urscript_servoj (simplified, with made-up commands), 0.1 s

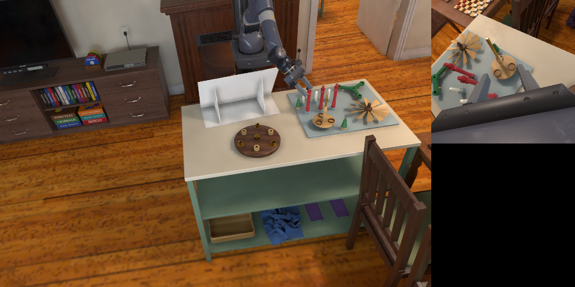R joints -3 51 74 -117 -36 -93, 686 152 205, 47 55 -69, 76 -65 0, 56. Torso joints 567. Base. Camera 1978 -354 1112, -75 2 -67, 12 99 -11
servoj([-0.0532, 0.8830, 1.2995, -2.0470, -0.6362, -1.6260])
rq_move(124)
set_torso([0.567])
set_base([0.000, 0.000, 0.0000])

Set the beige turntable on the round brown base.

servoj([-0.0903, 1.0140, 1.1473, -2.1033, -0.6850, -1.6132])
set_base([0.000, 0.000, -0.0002])
